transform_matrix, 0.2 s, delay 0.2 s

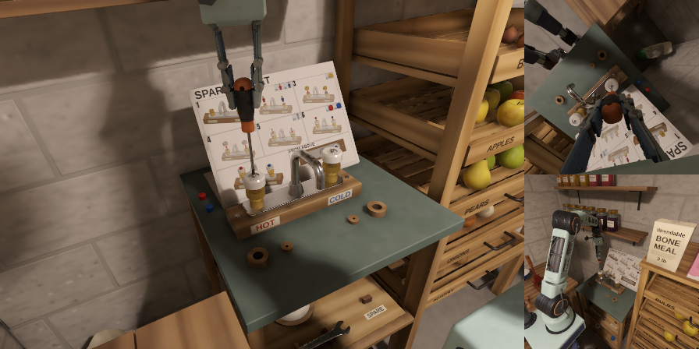R 529 169 303, 1 0 -100, 50 87 1, 31. Base. Camera 24 357 474, 78 -32 -54, -43 -90 -8
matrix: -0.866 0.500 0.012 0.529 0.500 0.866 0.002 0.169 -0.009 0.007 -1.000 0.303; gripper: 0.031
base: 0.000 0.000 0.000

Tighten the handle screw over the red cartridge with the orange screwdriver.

matrix: -0.297 0.955 0.002 0.532 0.955 0.297 0.006 0.169 0.006 0.003 -1.000 0.299; gripper: 0.000
